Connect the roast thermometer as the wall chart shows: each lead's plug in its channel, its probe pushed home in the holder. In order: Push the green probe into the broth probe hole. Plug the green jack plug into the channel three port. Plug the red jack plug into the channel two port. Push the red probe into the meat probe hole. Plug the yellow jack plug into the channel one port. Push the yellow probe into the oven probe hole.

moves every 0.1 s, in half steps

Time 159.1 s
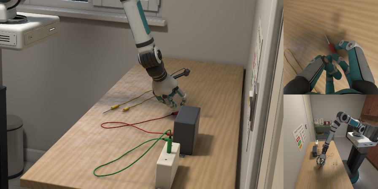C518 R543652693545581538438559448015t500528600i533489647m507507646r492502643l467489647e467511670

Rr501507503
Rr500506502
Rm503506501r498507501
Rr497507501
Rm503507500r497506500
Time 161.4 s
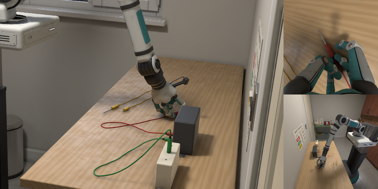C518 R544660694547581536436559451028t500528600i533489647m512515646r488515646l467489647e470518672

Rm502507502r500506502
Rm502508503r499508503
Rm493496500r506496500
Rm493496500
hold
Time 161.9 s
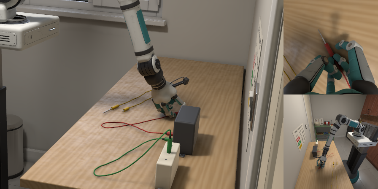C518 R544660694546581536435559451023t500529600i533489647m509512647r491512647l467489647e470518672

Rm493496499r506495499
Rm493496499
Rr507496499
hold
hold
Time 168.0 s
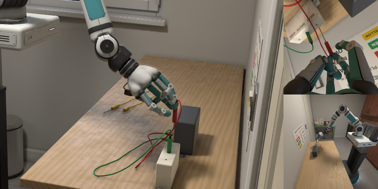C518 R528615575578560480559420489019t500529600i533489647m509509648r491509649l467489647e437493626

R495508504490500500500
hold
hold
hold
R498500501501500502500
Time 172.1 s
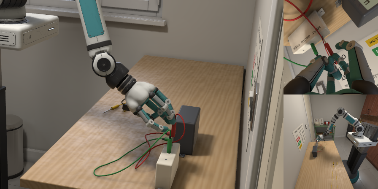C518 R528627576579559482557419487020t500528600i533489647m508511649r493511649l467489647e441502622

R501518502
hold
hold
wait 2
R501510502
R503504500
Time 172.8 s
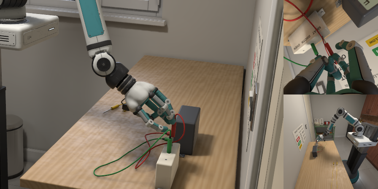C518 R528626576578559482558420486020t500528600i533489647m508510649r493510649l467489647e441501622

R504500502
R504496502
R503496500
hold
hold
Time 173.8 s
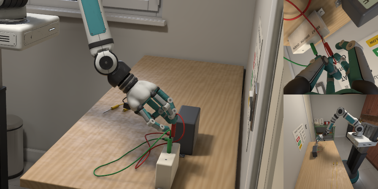C518 R528626576578561482559420486026t500529600i533489647m512513648r489513648l467489647e441500622

Rm503504500
Rm501503500r499503500
Rm500502499r500502499
hold
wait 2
R496496501498500497500r500501500
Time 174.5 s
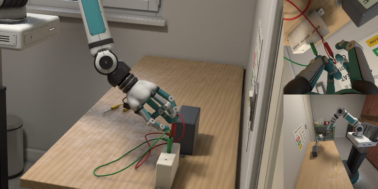C518 R528626576578561482559420486032t500529600i533489647m513517647r487517647l467489647e441500622

R493496501498500494500
R496500501
R500504500
R503502500
hold
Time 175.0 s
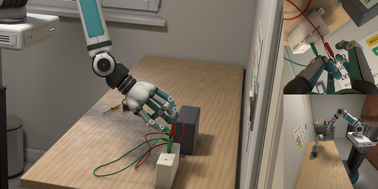C518 R528626575579558482557419487033t500528600i533489647m513518647r487518647l467489647e441501622

hold
hold
Rm495495500r504494500
hold
Rm496494500r504494500
Rm496494500r504494500
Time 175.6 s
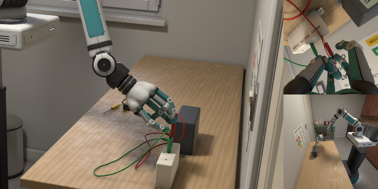C518 R528626576579558482557419487025t500528600i533489647m510514647r490513648l467489647e441501622

Rm496494500r505495500
Rm495495499r505495499
Rm495495499r506496499
Rm493495498r508495498
hold
Rm492496497
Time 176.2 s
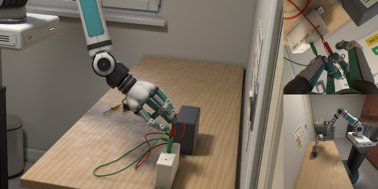C518 R528626576579558482557419487020t500528600i533489647m509510650r492510650l467489647e441501622

hold
hold
R496508501
R494512502
R494516502500500503500
R497518502
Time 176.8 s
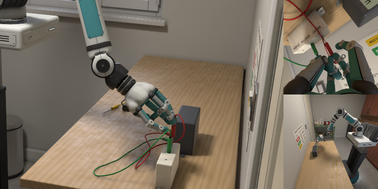C518 R528627575579558481557419487022t500528600i533489647m509511650r492511651l467489647e441502621

hold
Rm492494496
Rr507493496
hold
Rr508495496
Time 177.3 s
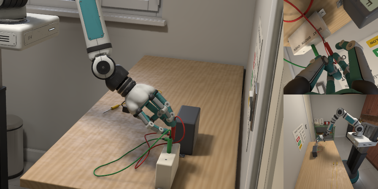C518 R528628576579558481557419487021t500529600i533489647m509510650r491510651l467489647e442503621

R497504502m493496497
R497510502
R497514502
R497516502
R498518504
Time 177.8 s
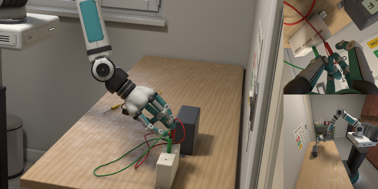C518 R528630576579559481557419487021t500528600i533489647m509511651r492510651l467489647e442504621

R497518502
R497518502
R498518501
R498518501
R497518502
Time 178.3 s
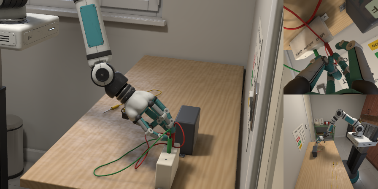C518 R528633576579558481557419487022t500528600i533489647m509511651r492511651l467489647e443507620

R497522502
Rm493494496
R500518503
hold
hold
R501520502
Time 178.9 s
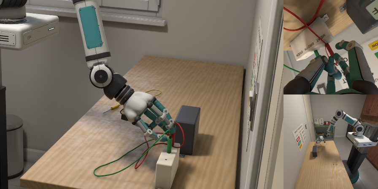C518 R527634576580557481556418488025t500528600i533489647m509514652r492514651l467489647e444508619

R500524503
R500526503
R502526503
R502526503
hold
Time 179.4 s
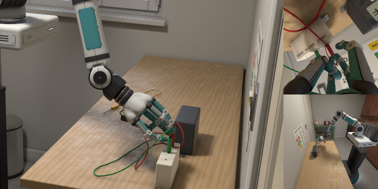C518 R527635576580557481555418488027t500529600i533489647m509516652r492516652l467489647e444508619

hold
hold
R506516501
R506506501
R507494499
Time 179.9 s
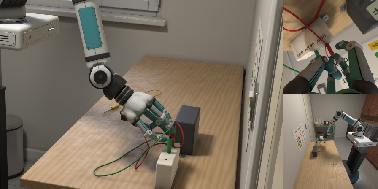C518 R527634576580557481556418488025t500528600i533489647m509514652r492514651l467489647e444508619

R507486499
R503490500
Rm493498498r507498498
R498496501m493500498r507500498
hold
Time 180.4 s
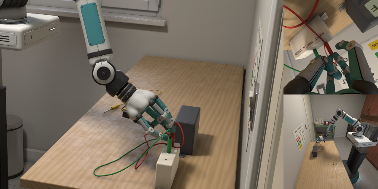C518 R528632576579559481558419487019t500528600i533489647m509508650r492508650l467489647e443506620

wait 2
Rm504506501r496506501
Rm503506501
Rm503507501r497506501
Rm503505500r497505500
Rm502504500r498504500
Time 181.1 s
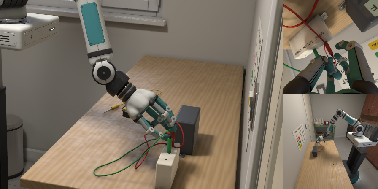C518 R528632576579559481558419487028t500528600i533489647m512515650r488514650l467489647e443506620

Rm501503499r498504500
Rm500502499r499503499
hold
Rm499500498r500500498
Rm499499498r501499498
Rm499499498r501499498
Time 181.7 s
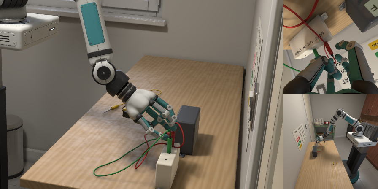C518 R528632576579559481558419487031t500528600i533489647m512517648r487517648l467489647e443506620

hold
R498498501502502499500
R497496502509506498500
R492496503514510499500
R489494506522516498500
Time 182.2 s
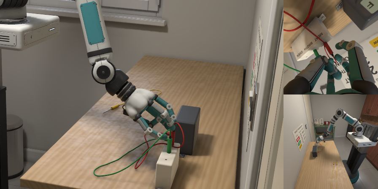C518 R527632576578560482556420477030t500529600i533489647m512516647r488517647l467489647e443505620

R488494507527522499500
R489494509529522498500
R489494509529522498500
R489494506529522498500
R491496507529524498500
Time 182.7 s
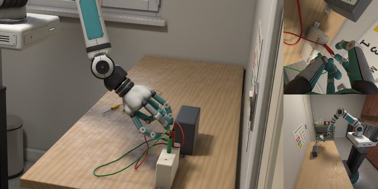C518 R525631578576563482545430445030t500528600i533489647m512516647r488517647l467489647e442502622

R491498507529524498500
R491496507529524498500
R492496506529524498500
R492496506527524496500
R492498506526524497500
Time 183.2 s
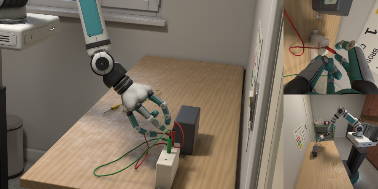C518 R523631580573566482528447420030t500528600i533489647m512516647r488517647l467489647e441500623

R492498506527524499500
R494500505529524498500
R494500505526524497500
R494500505526524497500
R494498505526526497500
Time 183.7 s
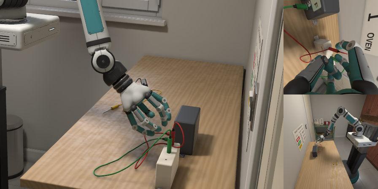C518 R521631581570569483506470405030t500529600i533489647m512516647r488517647l467489647e441499624

R494500505526526497500
R494500505526526497500
R495502504526526497500
R497502502526526497500
R495502504526526497500
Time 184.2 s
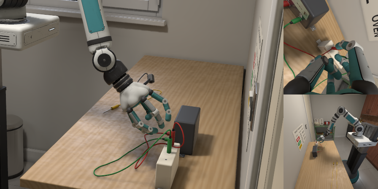C518 R521632582568571483480495402030t500529600i533489647m512516647r488517647l467489647e441498625

R495502504524526498500
R497502502524526498500
R496502501523526497500
R496504501523528497500
R496504501526528497500
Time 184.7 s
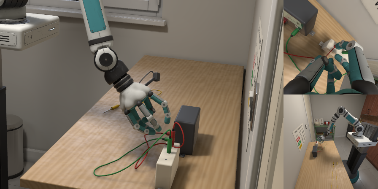C518 R520633582565574482456518412030t500528600i533489647m512516647r488517647l467489647e441498625

R497504502525528496500
R496504501523528497500
R497504500523528497500
R497504500523528497500
R497506500523528497500
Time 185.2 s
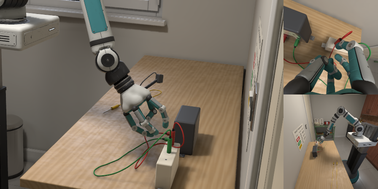C518 R519635582563576482437536431030t500528600i533489647m512516647r488517647l467489647e442499625

R497504500522528498500
R497504500522528498500
R499506498523530497500
R499506498523530497500
R497506500520528497500
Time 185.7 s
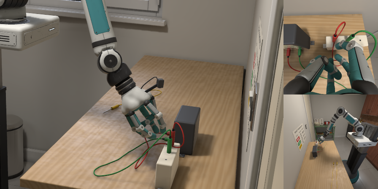C518 R519637581560578482423550460030t500529600i533489647m512516647r488517647l467489647e443500625

R497506500520530497500
R496506498522530498500
R498506497520530497500
R498506497520530497500
R499506498520530497500
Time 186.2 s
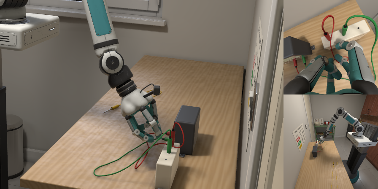C518 R519640581557580481418557497030t500528600i533489647m512516647r488517647l467489647e444501625

R499506498520530497500
R498506497519528495500
R498506497516526498500
R497504500513522497500
R497502500509516498500
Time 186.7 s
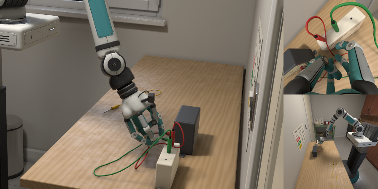C518 R519642580555581480423558526030t500528600i533489647m512516647r488517647l467489647e445502625

R497500500504508499500
hold
hold
R497506500
R497516500
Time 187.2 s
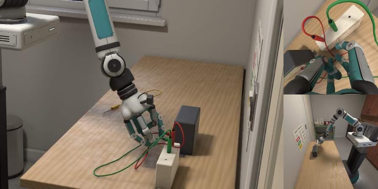C518 R518643580554582480423558528030t500529600i533489647m512516647r488517647l467489647e445503625

R498522501
R498520501501500502500
hold
R497500500
hold
hold
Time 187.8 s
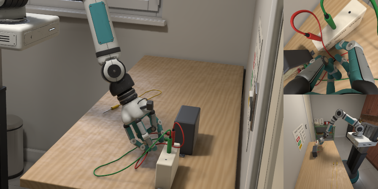C518 R518647580554582481423557529030t500529600i533489647m512516647r488517647l467489647e446506623

Rm496494500r504494500
hold
Rm496494500r504494500
Rm495494499r505494499
Rm495493498r505493498
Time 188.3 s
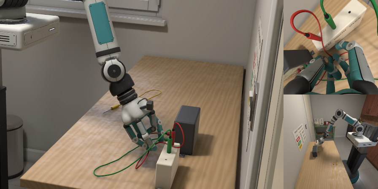C518 R518647580554582481423557529020t500528600i533489647m508510648r492510648l467489647e446506623

Rr505494498
hold
Rm496498498
hold
hold
hold
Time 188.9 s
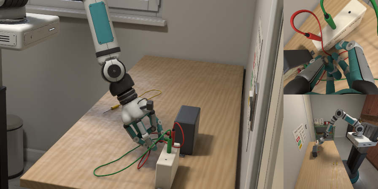C518 R518647580554582481423557529016t500528600i533489647m508506647r493506647l467489647e446506623

R493498491
R487498480
R483498475
R483498475
R483498475r504499498
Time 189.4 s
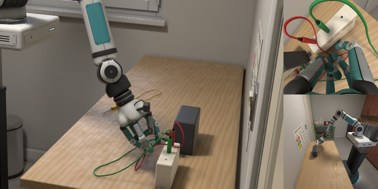C518 R516646575554582481423557529016t500528600i533489647m508506647r493506647l467489647e444506621

R483500475
R481500477
R481500479
R487498487
hold
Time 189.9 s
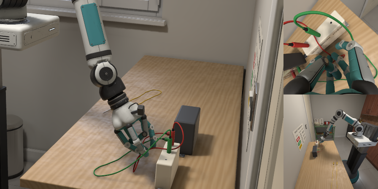C518 R512647569554582481423557529015t500528600i533489647m507505646r492505647l467489647e442507617

hold
hold
hold
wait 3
Rm502507501r498508501
hold
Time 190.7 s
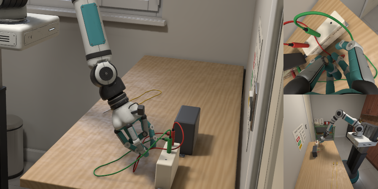C518 R512647569554582481423557529017t500529600i533489647m508506647r492507647l467489647e442507617

Rm502507501r498507501
Rm503507500r497507500
Rm503506500
Rm502504499
Rr500502500
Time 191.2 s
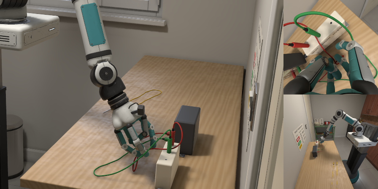C518 R512647569554582481423557529029t500528600i533489647m511516647r488516647l467489647e442507617

hold
hold
R500494503494492502500
R501492504489482506500
R501490504486476511500
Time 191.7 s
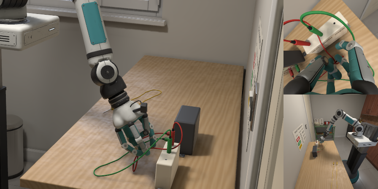C518 R512646569553583481419556519030t500529600i533489647m511517646r488517647l467489647e442506618

R501488504483474514500
R502484506480472513500
R502482509480472513500
R503480510480474516500
R504476512478476517500
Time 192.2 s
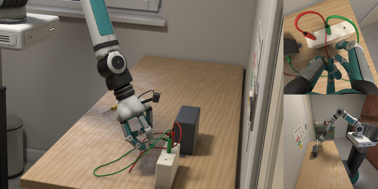C518 R513642571545586478411544487030t500528600i533489647m511517646r488517647l467489647e443503622

R511464517475484517500
R516456526475492520500
R518456526472492520500
R519464523471488518500
R513476520474482516500
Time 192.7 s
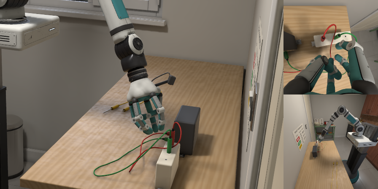C518 R518631576534585461408522467030t500529600i533489647m512517646r488517647l467489647e445496633

R510484515477476516500
R506490511478474515500
R506492511480474513500
R505494509481472515500
R503494508481472515500
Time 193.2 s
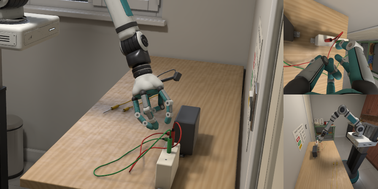C518 R520629579533582453418500443030t500529600i533489647m511517646r488517647l467489647e447495638

R501496507480472513500
R501496507480472513500
R501498507481472515500
R502498506483470514500
R501498504483470514500
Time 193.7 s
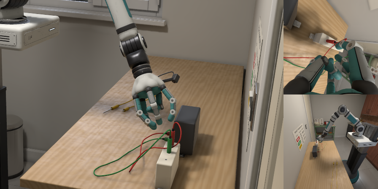C518 R522628580536577448438478424030t500528600i533489647m511517646r488517647l467489647e448495639

R498498504482472512500
R498498504482472512500
R500498503483470514500
R500498503483470514500
R498500501482472512500
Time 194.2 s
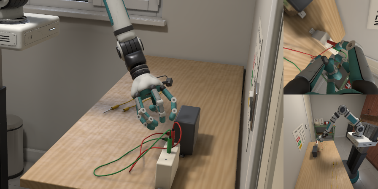C518 R522628581541573446465458416030t500528600i533489647m511517646r488517647l467489647e449495640

R498500501482472512500
R498500501482470512500
R500498500480470511500
R500500500482470509500
R499500498483470511500
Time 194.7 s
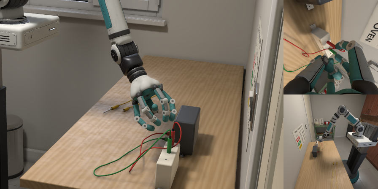C518 R523629582549569446495441420030t500529600i533489647m511517646r488517647l467489647e449496639

R499500498482470512500
R499500498480470511500
R500500497482470509500
R500500497482470509500
R500502497481470508500
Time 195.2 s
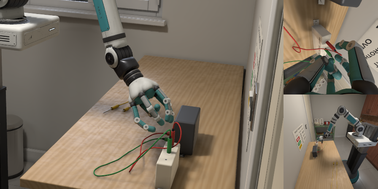C518 R523629581557565449523428434030t500528600i533489647m511517646r488517647l467489647e448497636

R502504496482470507500
R501502494482468507500
R499502493481468508500
R501502494482470507500
R502504493484472505500
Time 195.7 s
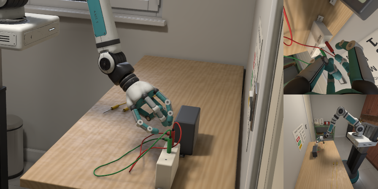C518 R525630580567561457544421457030t500528600i533489647m511517646r488517647l467489647e447499632

R502504493484472505500
R501502494487478503500
R499500496490484500500
R499500498493490501500
hold
